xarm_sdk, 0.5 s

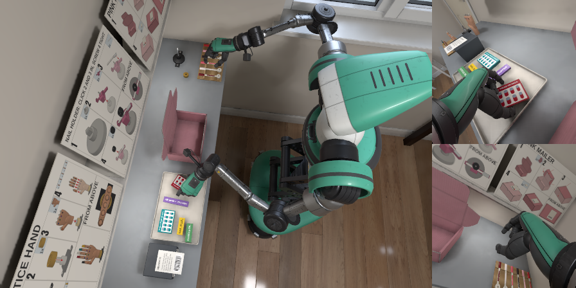R 523 -288 270, 35 15 -92, 94 -7 35, 17, tips 15 24 124, 15 69 126, 6 43 75, -10 40 66, -22 39 60. L 581 189 18, 29 -14 -95, -42 -91 1, 45, tips 15 -5 125, 15 -88 125, 6 -43 74, -10 -40 66, -22 -39 60. Base. Camera 439 517 1324, 2 -38 -92, -99 -12 3
right.set_servo_cartesian([522.6, -288.2, 269.6, 159.4, -9.8, 89.3])
right.set_gripper_position(151)
right.move_thumb(15.0, 24.0, 124.3)
right.move_index(15.2, 68.9, 125.7)
right.move_middle(6.1, 43.2, 74.8)
right.move_ring(-10.0, 40.0, 65.9)
right.move_little(-21.6, 39.3, 59.6)
left.set_servo_cartesian([581.4, 188.6, 18.4, 179.5, -18.8, -24.9])
left.set_gripper_position(401)
left.move_thumb(15.3, -5.4, 124.6)
left.move_index(14.8, -88.2, 125.2)
left.move_middle(6.0, -43.3, 74.0)
left.move_ring(-9.9, -40.3, 66.2)
left.move_little(-21.6, -39.3, 59.7)
base.move(0.0, 0.0, 0.0)

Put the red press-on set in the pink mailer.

right.set_servo_cartesian([522.8, -288.2, 269.5, 159.5, -9.8, 89.3])
right.set_gripper_position(149)
right.move_thumb(14.7, 24.4, 124.8)
right.move_index(15.0, 69.3, 125.7)
right.move_middle(6.0, 43.2, 74.8)
right.move_ring(-10.1, 40.0, 65.9)
right.move_little(-20.9, 39.1, 58.9)
left.set_servo_cartesian([581.4, 188.7, 18.0, 179.5, -18.8, -24.9])
left.set_gripper_position(306)
left.move_thumb(14.5, -11.1, 124.4)
left.move_index(14.8, -80.6, 125.2)
left.move_middle(6.0, -43.3, 74.1)
left.move_little(-21.4, -39.4, 59.7)
